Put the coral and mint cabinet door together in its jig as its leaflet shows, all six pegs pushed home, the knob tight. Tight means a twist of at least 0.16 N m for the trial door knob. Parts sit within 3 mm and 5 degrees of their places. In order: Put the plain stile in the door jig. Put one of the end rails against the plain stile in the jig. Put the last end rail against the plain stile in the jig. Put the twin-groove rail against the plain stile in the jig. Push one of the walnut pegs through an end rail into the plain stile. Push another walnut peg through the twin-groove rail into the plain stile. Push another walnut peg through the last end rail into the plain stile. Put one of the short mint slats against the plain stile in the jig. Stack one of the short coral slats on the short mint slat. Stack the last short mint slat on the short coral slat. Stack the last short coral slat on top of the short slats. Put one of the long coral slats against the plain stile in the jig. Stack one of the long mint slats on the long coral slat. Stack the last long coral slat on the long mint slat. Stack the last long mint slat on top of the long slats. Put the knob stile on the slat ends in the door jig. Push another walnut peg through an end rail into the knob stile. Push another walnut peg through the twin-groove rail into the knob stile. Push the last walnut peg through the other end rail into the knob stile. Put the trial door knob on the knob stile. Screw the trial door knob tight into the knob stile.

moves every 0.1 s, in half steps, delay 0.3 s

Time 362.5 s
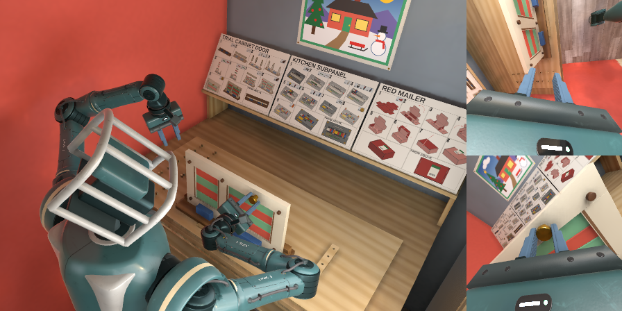C537 R526722485563498578551576460028e550713397 L455680504515597519413522457036e379657506

R500500500570498588500
R499500502570498588500
R500500500570498588500e473552479
R499500502570498588500
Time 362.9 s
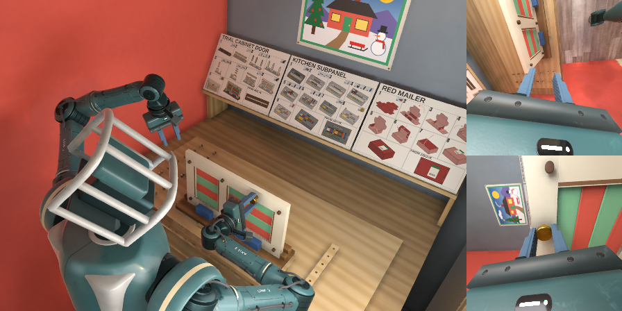C537 R526722485563498577499600503028e546726392 L455680505515597519413522457036e379657506

R499500502570498586500e468548480
R500500500570498586500
R498500499570498588500e462546482
R500500500570498588500
